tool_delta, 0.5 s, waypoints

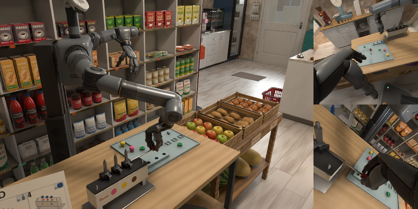R -11 620 952, 4 100 -5, -70 6 71, 12, tips 17 33 123, 25 62 124, 6 62 124, -13 42 57. L -194 396 1466, -34 92 -18, -80 -19 56, 96, tips 17 13 122, 29 -106 123, 6 -107 125, -18 -107 121. Base. Camera 1616, 0 40 92, 100 0 0

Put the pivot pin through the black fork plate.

R509500500500500500488t503524491i499489496m500488494r500499500 L500500500 B500500500
